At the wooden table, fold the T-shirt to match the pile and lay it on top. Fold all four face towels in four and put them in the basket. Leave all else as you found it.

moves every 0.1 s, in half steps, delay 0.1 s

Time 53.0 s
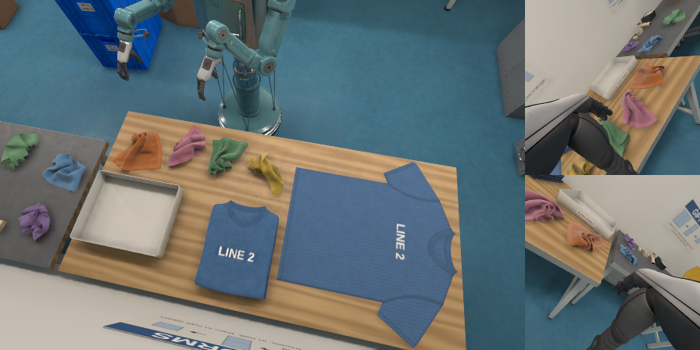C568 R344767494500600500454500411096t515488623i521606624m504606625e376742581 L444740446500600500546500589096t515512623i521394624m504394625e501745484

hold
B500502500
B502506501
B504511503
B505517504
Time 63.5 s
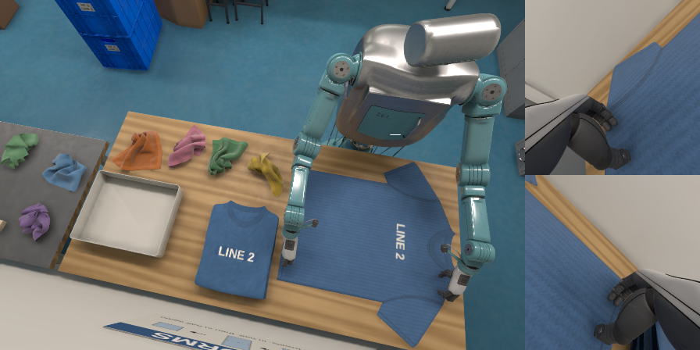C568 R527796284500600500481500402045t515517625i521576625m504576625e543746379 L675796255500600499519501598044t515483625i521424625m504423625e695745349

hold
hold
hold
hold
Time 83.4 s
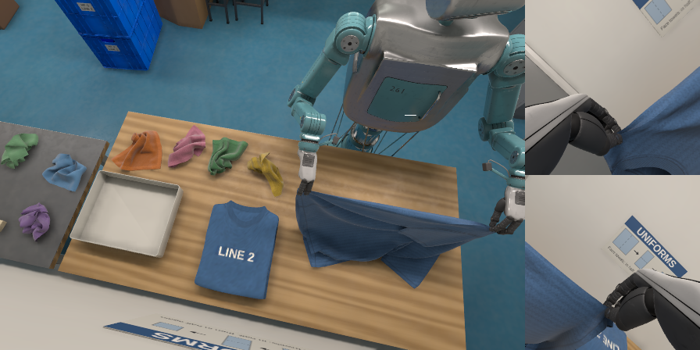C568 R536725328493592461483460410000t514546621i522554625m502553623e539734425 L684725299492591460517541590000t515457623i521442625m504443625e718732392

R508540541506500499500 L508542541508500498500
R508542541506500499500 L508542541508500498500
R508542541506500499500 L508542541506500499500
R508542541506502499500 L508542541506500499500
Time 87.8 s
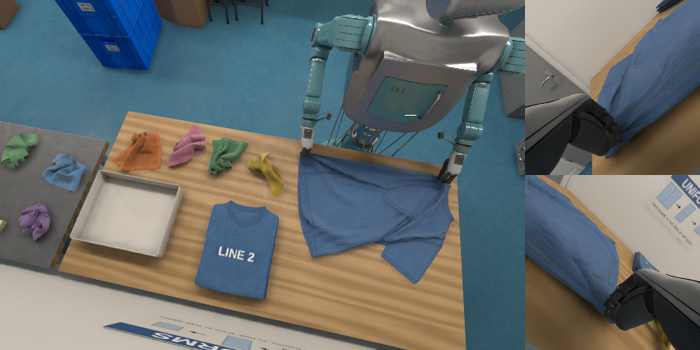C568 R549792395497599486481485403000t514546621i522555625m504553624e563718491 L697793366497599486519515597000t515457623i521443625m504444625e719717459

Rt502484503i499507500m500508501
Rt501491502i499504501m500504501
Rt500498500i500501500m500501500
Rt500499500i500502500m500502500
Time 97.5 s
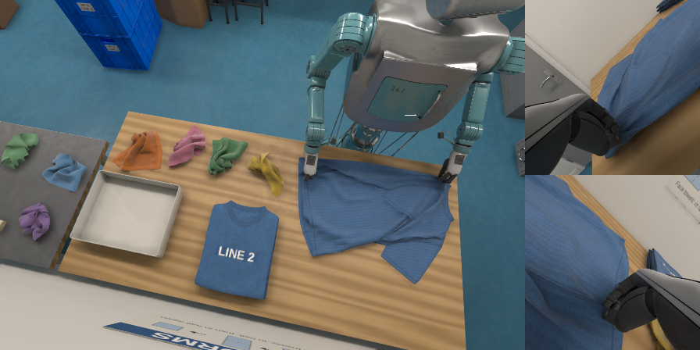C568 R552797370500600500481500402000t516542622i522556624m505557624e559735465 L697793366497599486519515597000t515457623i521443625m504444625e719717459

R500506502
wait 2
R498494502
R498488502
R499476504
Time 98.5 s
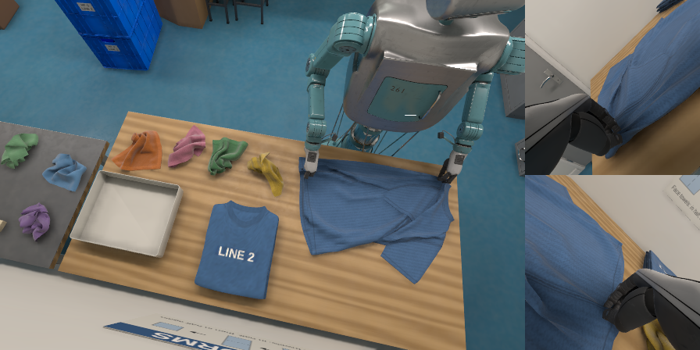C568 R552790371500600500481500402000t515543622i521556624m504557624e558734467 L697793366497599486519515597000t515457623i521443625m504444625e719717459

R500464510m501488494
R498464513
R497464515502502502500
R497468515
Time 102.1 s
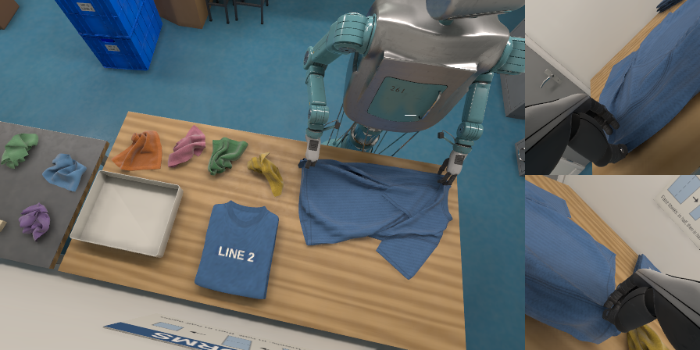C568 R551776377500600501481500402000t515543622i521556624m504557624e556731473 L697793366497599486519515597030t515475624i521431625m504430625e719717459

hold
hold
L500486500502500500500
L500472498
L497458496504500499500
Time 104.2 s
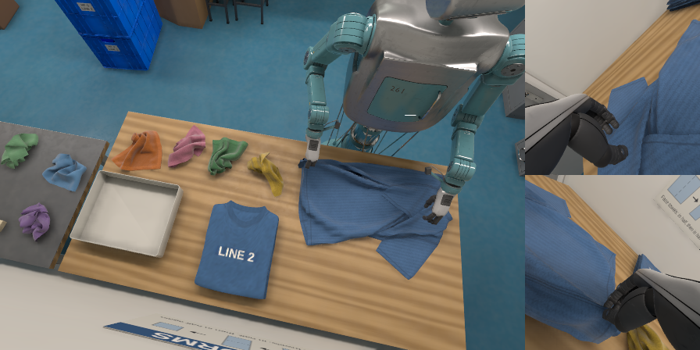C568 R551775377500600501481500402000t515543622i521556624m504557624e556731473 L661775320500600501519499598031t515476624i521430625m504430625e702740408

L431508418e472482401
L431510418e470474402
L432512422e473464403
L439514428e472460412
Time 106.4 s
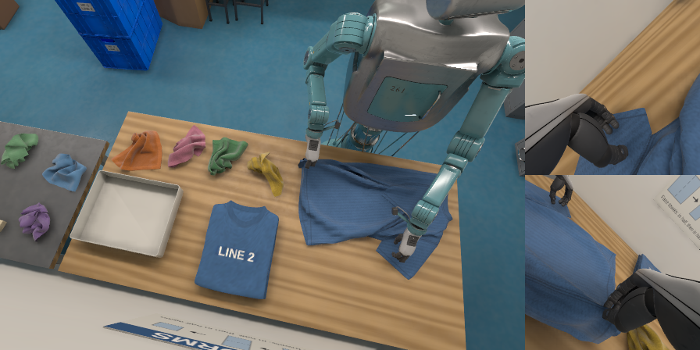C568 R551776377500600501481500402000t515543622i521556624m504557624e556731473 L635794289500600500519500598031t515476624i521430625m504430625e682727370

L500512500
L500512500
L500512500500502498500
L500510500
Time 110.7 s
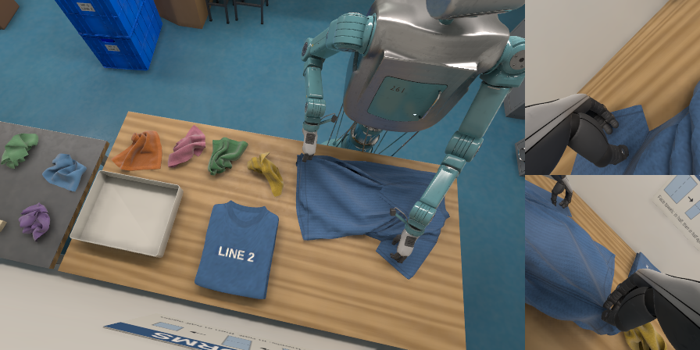C568 R548774383500600500481500402000t515541624i521556625m504556625e554726479 L635797289500600499520501598032t515476624i521429625m504430625e680726369

R496498509m500498499
R496498509 L503514504m500498500
R494498509
R494498509 Lt501501500m499498500
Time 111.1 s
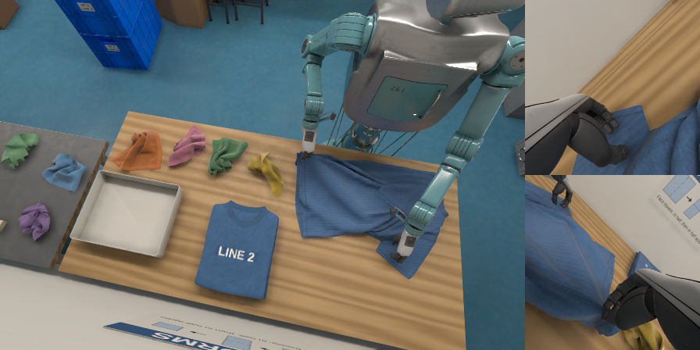C568 R547773386500600500481500402000t515541624i521555625m504556625e553725481 L635797288500600499520501598031t516477624i521430626m505430625e680726369

R494498509
R496498509 Lt500501500
R496496509 Li500498500
R494496509 Lt500500501
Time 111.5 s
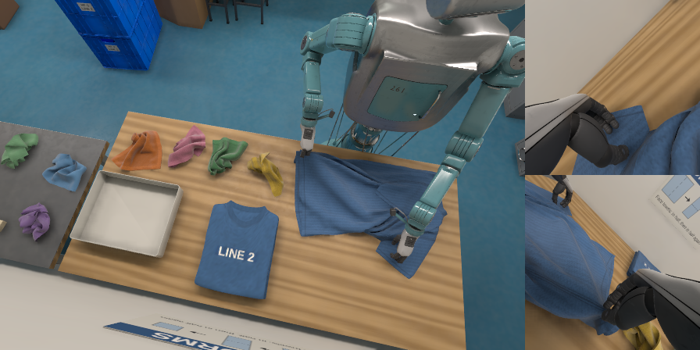C568 R546773388500600500481500402000t515541624i521555625m504555624e553723484 L635797288500600499520501598032t516477624i521430626m504429625e680726369

R494498509 Lm500499501
R494498509
R496498509
R496498509 Lt500501500
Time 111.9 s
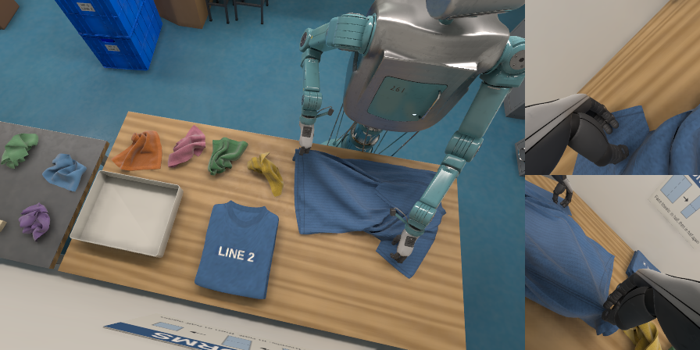C568 R545772390500600500481500402000t515542624i521555625m504555624e552721486 L634797288500600499520501598032t516476625i521430625m504429625e680726369

R494498509
R494498509
R494498509
R495498507
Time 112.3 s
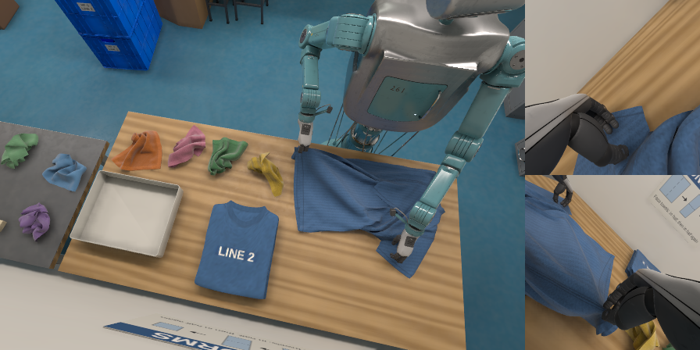C568 R544771392500600500481500402000t515542624i521555625m504555624e551718488 L634797288500600499520501598032t516477625i521430625m504429625e680726369

R497498505 Lt499501500
hold
hold
Ri500496499
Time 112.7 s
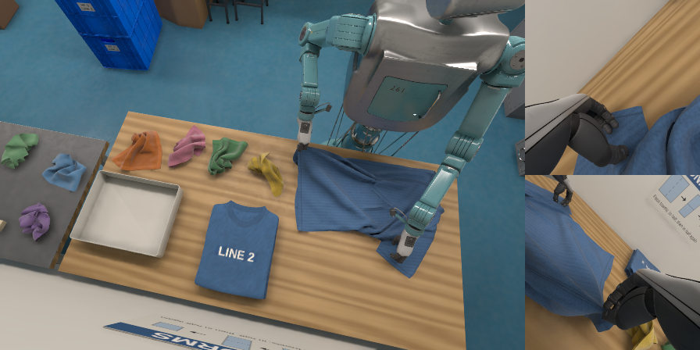C568 R543771394500600500481500402000t515542624i521555625m504554624e551717489 L634797288500600499520501598032t515477624i521430625m504429625e680726369

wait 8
Lm501500500
L500496500t499502500m500499500
L503486504
R500500498 L505470505i500498500m500498500
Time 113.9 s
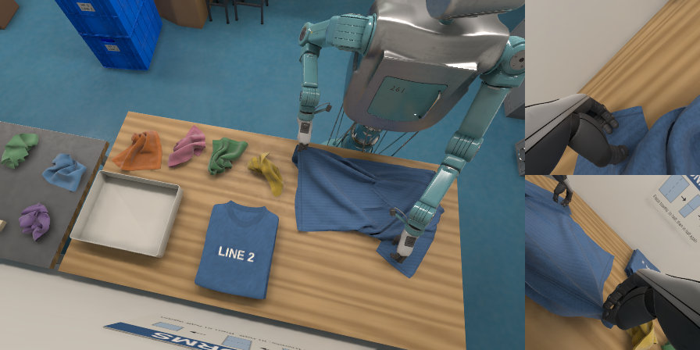C568 R543771393500600500481500402000t514542624i522554625m504554624e551717489 L635796289501600500520500598033t515477624i521429625m504429625e680726369

L508448509i500499500m500499500
L508434509502498502500t501501500m500499500
L510442510
L516458517
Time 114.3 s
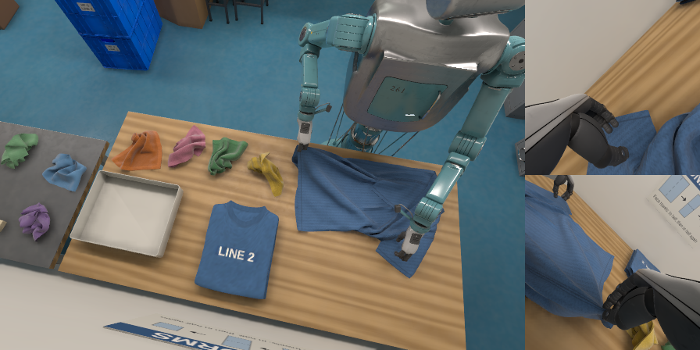C568 R543771393500600501481500402000t514542624i522554625m504554624e551717489 L636786290500600500519500598036t515478624i521427626m504428625e685728371

L520472527e541508512
L528484537m500499500e549510521
L536488550e554516534
L543490565t500501500i500499500e559518550
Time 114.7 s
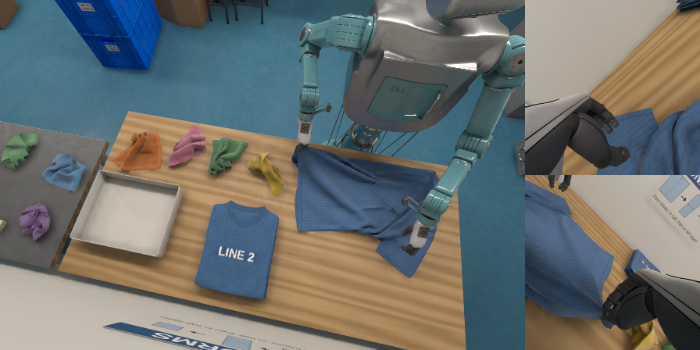C568 R543771393500600501481500402000t514542624i522554625m504554624e551717489 L640780296500600500519500598036t515479624i521427626m504427625e693730374

L552490575e567516558
L557490581e572512563
L560492586e572506567
L560494588t500501500m500499500e573498571
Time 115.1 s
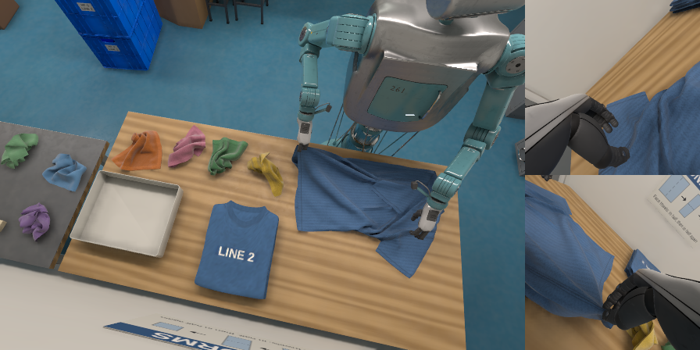C568 R543771393500600501481500402000t514542624i522554625m504554624e551717489 L650777311500600500519500598038t515480624i521427626m504427625e707734387

L558496588e571490572
L556498587e569484570
L551500584e565478569
L551502582
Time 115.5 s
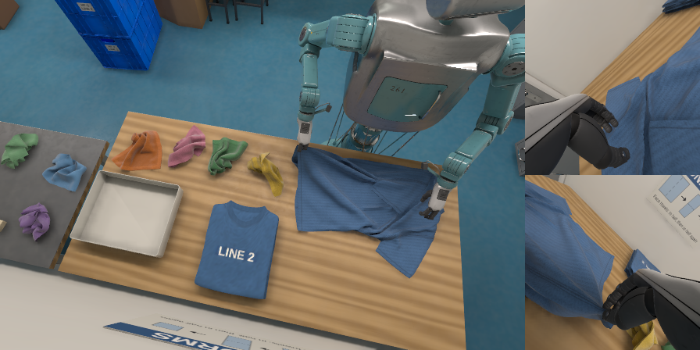C568 R543771393500600501481500402000t514542624i522554625m504554624e551717489 L663776330500600500519500598039t515480624i521426626m504426625e723732402

L552504588
L553508593
L554512597
L554514595
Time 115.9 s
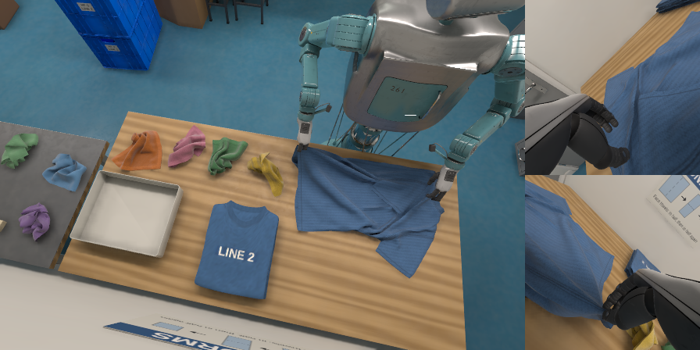C568 R543771393500600501481500402000t514542624i522554625m504554624e551717489 L674777349500600501519499598039t515480624i521426626m504426625e736724418

L548516588e544436569
L542518577e532442557
L532522561e517456546
L523526542
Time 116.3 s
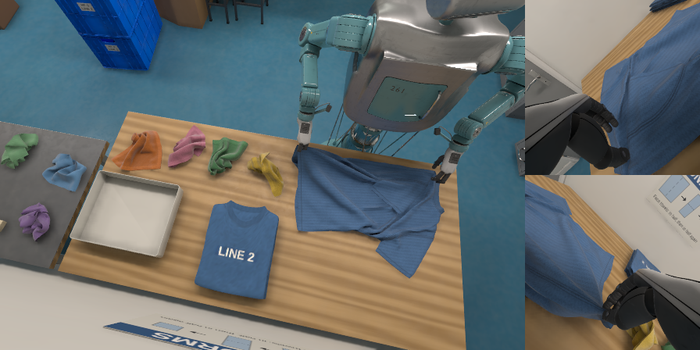C568 R543771393500600501481500402000t514542624i522554625m504554624e551717489 L684780367500600501519499598039t515480624i521426626m504426625e745711433

L513532522
L505536507
L500542502
L500542500
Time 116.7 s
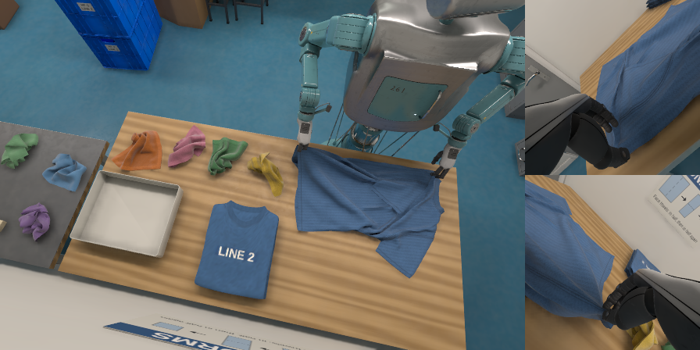C568 R543771393500600501481500402000t514542624i522554625m504554624e551717489 L687786373500600501519499598039t515480624i521426626m504426625e745708439

L500534500
L500522500
hold
hold
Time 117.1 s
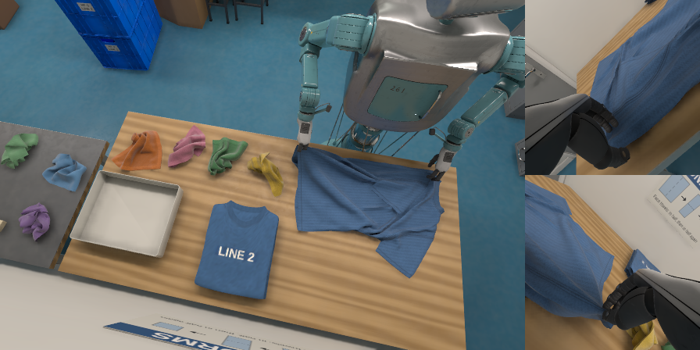C568 R543771393500600501481500402000t514542624i522554625m504554624e551717489 L687793373500600501519499598039t515480624i521426626m504426625e742712439

hold
L500502500
L500504500
L500506500
L502508498
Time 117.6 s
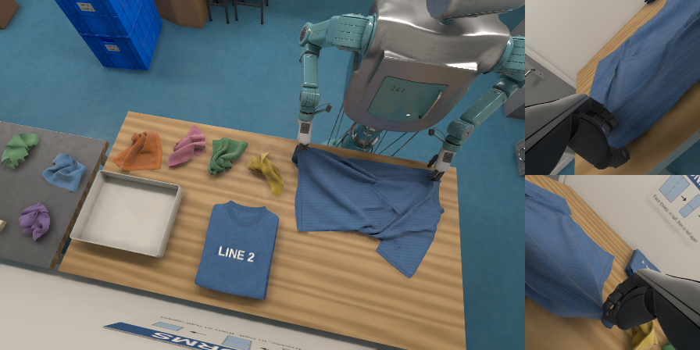C568 R543771393500600501481500402000t514542624i522554625m504554624e551717489 L687794373500600501519499598039t515480624i521426626m504426625e741712440

L500510498
L500512498498500500500
L500512498
L500510498i500499500
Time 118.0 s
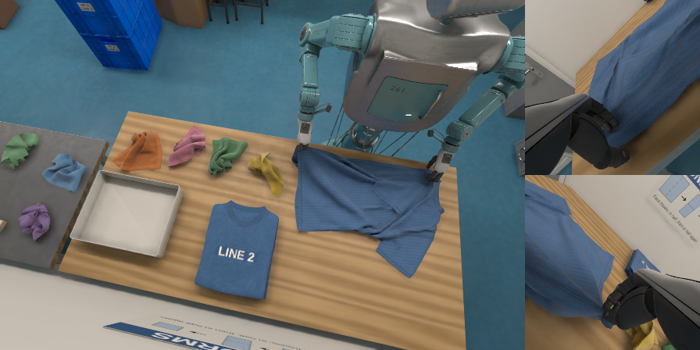C568 R543771393500600501481500402000t514542624i522554625m504554624e551717489 L687796373500600500519500598039t515480624i521427625m504426625e740713440

L500500500
Li500497500
hold
hold
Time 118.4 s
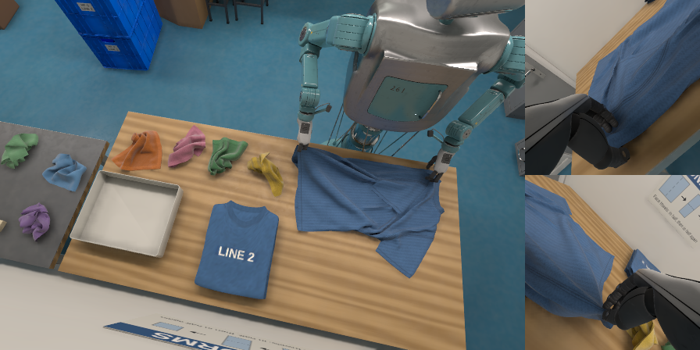C568 R543771393500600501481500402000t514542624i522554625m504554624e551717489 L687796373500600500519500598039t515480624i521427625m504426625e740713440

Li500498500
Li500498501
hold
Li500498501m500499500
L502502502
L502504502
hold
L500506500i500501500
Lt500493499i500506499m500502500
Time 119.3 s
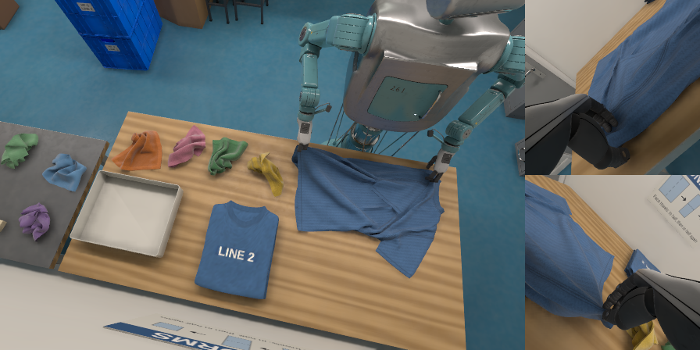C568 R543771393500600501481500402000t514542624i522554625m504554624e551717489 L687796373500600500519500598040t515480624i521426626m504425625e740713440

Lt500498500i500502500m500503500
Lt500491499i500506499
Lt502480495i499514497m500507498
Lt503466487i499524492m500512496
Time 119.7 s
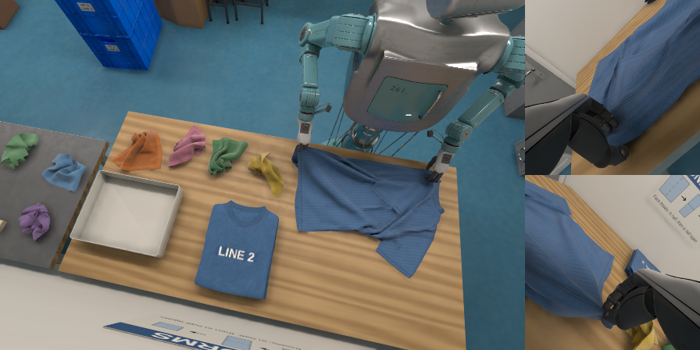C568 R543771393500600501481500402000t514542624i522554625m504554624e551717489 L687796372500600499519501598033t515477624i521428625m504428625e740714440

Lt504465485i499525491m500514496
L500504500t502478490i500517494
L500504500t501487495i500513496m500506499
Lt500492498i500510498m500503500
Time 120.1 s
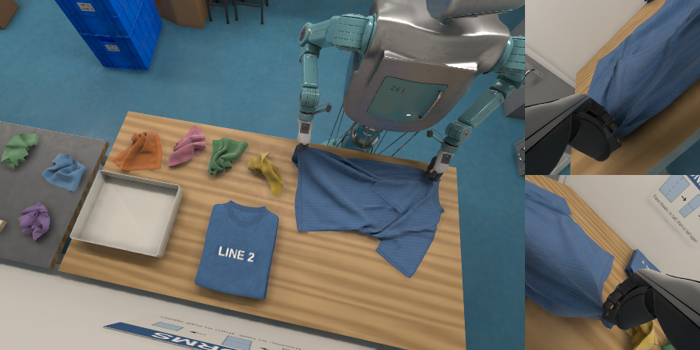C568 R543771393500600501481500402000t514542624i522554625m504554624e551717489 L687797373500600500519500598001t517456619i520441622m504438622e740714440

L502506502t499498500i500507499m500502501
Lt499501501i500504500m500501501
Lt499501501
L500506502t499504502i499500500m500499501
Lt498508502i500496501m500497501
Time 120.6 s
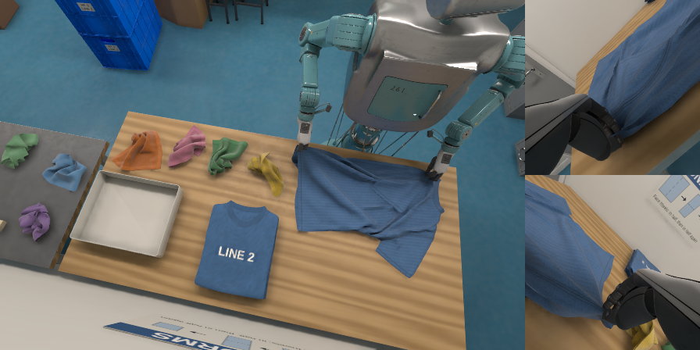C568 R543771393500600501481500402000t514542624i522554625m504554624e551717489 L687796373500600500519501598004t517460622i521443624m504439624e740714440

Lt499510502i500493501m500496501
Lt499509502i501493502m500496501
Lt499507502i501492502
Lt500500501i501495501m500498501
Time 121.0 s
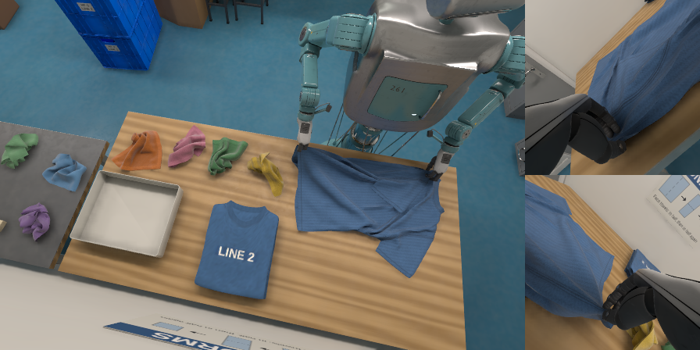C568 R543771393500600500481500402000t514542624i522554625m504554624e551717489 L687796373500600500519500598016t515470624i521441624m504437624e740714440

Lt501489498i500501500m500501500
L502504500t502480494i500507498m500504499
Lt502480493i499509498m500505499
L500506502t502480492i499512496m500507498
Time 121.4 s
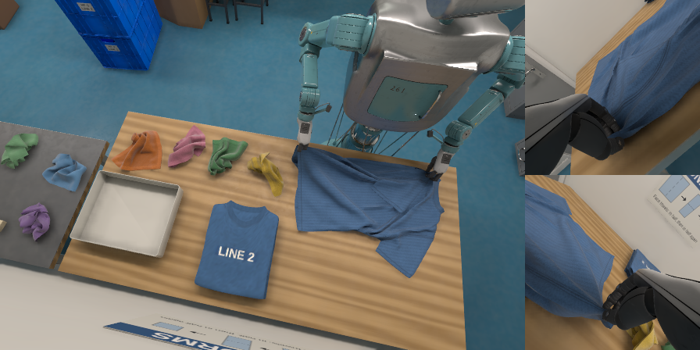C568 R543771393500600501481500402000t514542624i522554625m504554624e551717489 L687796373500600500519500598004t516460622i521442624m504439624e740714440

Lt503477489i499516494m501509497
hold
L502506502t502479490i500515494
Lt503473486i499519491m500509496
Lm500510496
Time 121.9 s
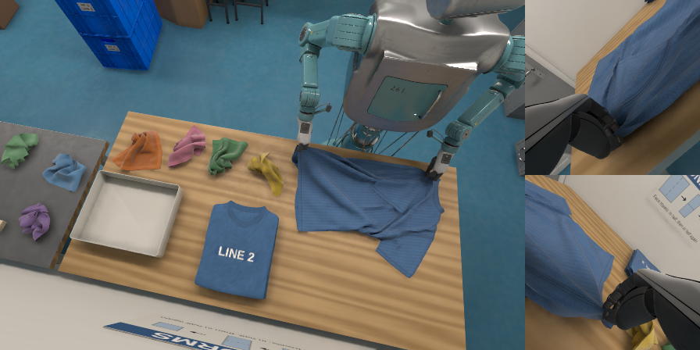C568 R543771393500600501481500402000t514542624i522554625m504554624e551717489 L687796372500600500519501598001t517459622i522443624m505442624e740714440

Lt504469483i498522490m500511496
Lt504468482i498523489m500511495
Lt504467481m500511495
Li498524489m500512495
Lm501512494
Lt504466480i497524488
Lt504465480i497525488m501512494
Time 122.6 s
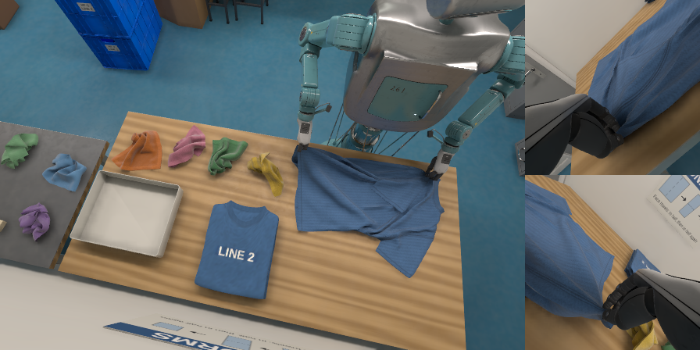C568 R543771393500600501481500402000t514542624i522554625m504554624e551717489 L687796372500600499519501598000t517459622i522444624m504444624e740714440

hold
hold
R499494494498500500500t502508497i499494498m501498500 L502500498500500498500i498525487m499512494
R497490486496500501500t503520491i498486494m501494498 L500494492
R495482476494500501500t505532482i498478489m501490495 L501482484498500500500m500512494
